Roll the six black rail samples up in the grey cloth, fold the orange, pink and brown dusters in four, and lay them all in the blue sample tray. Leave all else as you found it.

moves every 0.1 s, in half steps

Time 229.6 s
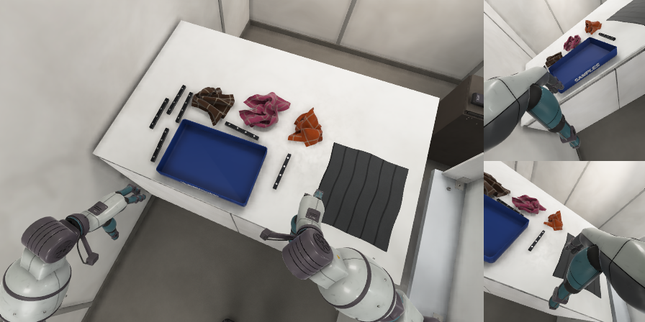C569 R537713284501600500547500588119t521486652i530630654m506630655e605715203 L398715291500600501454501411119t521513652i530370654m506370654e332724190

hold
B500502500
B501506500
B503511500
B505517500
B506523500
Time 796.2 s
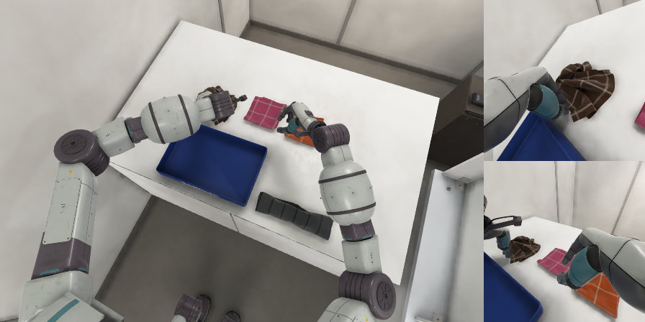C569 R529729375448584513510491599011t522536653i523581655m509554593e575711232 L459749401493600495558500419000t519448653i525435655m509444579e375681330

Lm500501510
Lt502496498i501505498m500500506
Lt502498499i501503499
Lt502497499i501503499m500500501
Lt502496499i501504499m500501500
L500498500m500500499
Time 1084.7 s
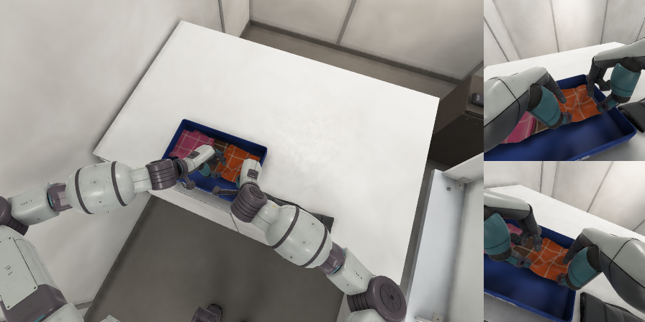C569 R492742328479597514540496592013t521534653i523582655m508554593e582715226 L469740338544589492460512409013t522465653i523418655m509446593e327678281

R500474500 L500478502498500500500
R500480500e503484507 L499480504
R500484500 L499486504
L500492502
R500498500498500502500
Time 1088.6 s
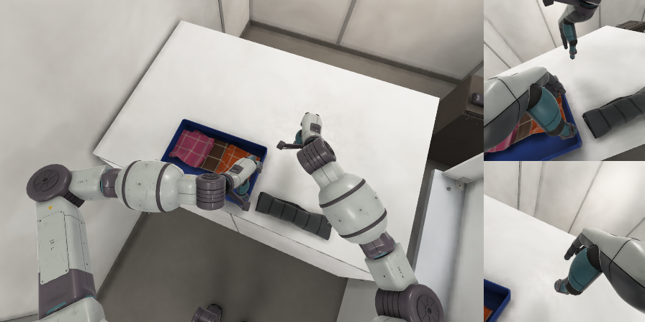C569 R547724363490596525540481590037t521518653i522598655m508554593e594697224 L500730319520598495460503409084t522494653i530390654m506390654e360685304

R576492553507500495500e498486510 L566502459501500514500
R574492552507502495500e496486509 L569502458501500514500
R568492549507502497500e494486513 L575508455504500513500
R559492543505500497500 L578514453504500513500
R547494533505500497500 L580522452504500513500
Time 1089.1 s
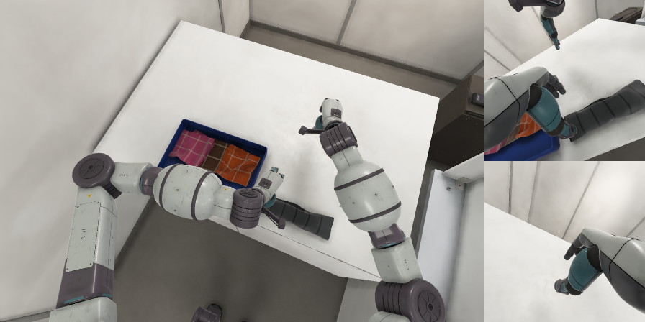C569 R565722376493596528539477589037t521518653i522598655m508554593e593693227 L518732308508600497460500408084t522494653i530390654m506390654e388688313

R534496525 L578526451504502511500e619520514
R525498517504502499500 L578532451504502509500e614518509
R519498516 L576530453505502507500e607516504
R516498511502500498500 L562526461503500507500e590514498
R510498510 L546516472503500505500
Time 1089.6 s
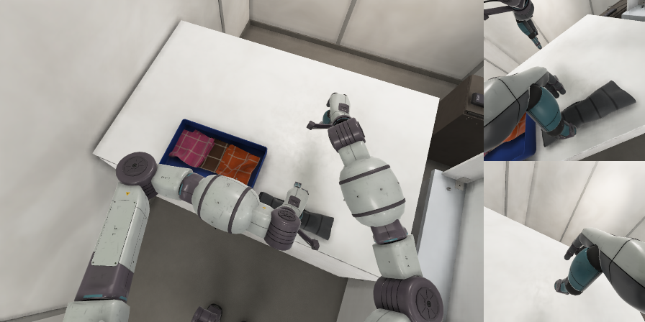C569 R571722380494595530539475589037t521518653i522598655m508554593e592692229 L536739296500600499459500409084t522494653i530390654m506390654e415693315

R507498505 L523508486502500502500
R500500502 L507504495
hold
hold
L500510500
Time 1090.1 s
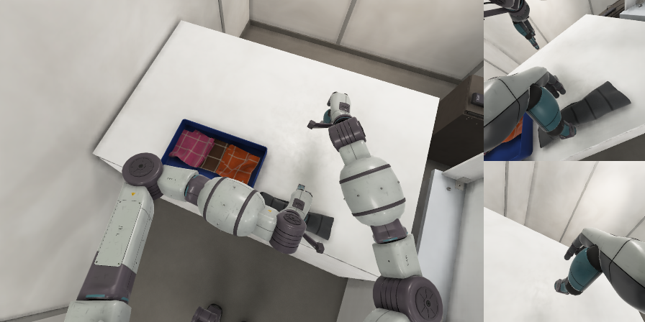C569 R571722380494595530539474589037t521518653i522598655m508554593e591692229 L538740295500600500459500409084t522494653i530390654m506390654e420694315

L500520500
L500536500
L500544500
L498550500e495520493
L500546500e495516495
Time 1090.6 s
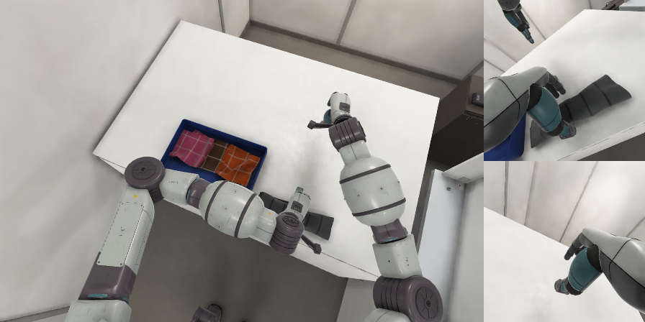C569 R571722380494595530539474588037t521518653i522598655m508554593e592692229 L538750295500600500459500409084t522494653i530390654m506390654e419698313

L500538500
L500530500
L500514500
hold
hold
hold
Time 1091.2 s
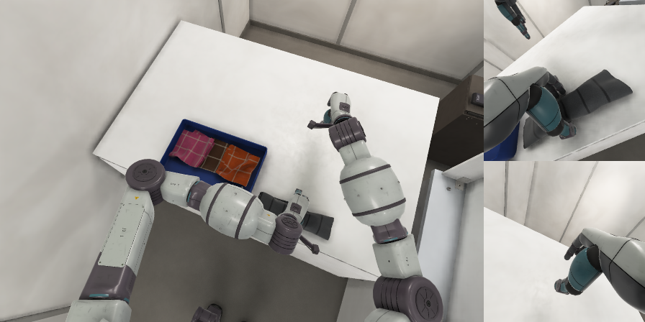C569 R571722380494595530539474588037t521518653i522598655m508554593e592692229 L538755295500600500459500409084t522494653i530390654m506390654e418701312

Lt500495500i500505500m500504500
Lt500494500i500506500m500505500
Li500506500m500505500
Lt500495500i500506500m500505500
Lt500495500i500505500m500505500
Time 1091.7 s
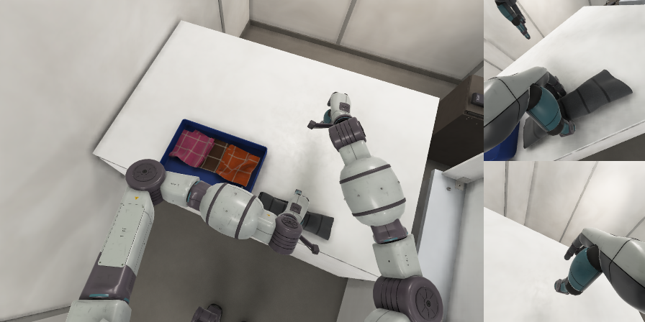C569 R571722380494595530539474588037t521518653i522598655m508554593e592692229 L538755295500600500459500409072t522488653i530397654m506395654e418701312

Li500505500m500505500
Lt500496500i500505500m500505500
Lt500496500i500505500m500505500
Lt500496500i500505500m500505500
Lt500496500i500505500m500505500
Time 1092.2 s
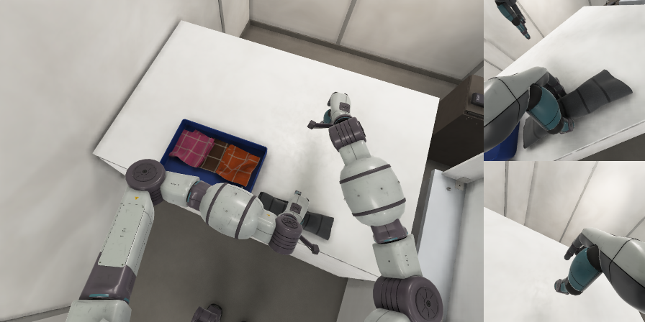C569 R571722380494595530539474588037t521518653i522598655m508554593e592692229 L538755295500600500459500409056t522481653i530405654m506404654e418701312

Lt500496500i500504500m500505500
Lt500496500i500504500m500505500
Lt500496500i500504500m500505500
Lt500496500i500504500m500505500
Lt500496500i500504500m500505500
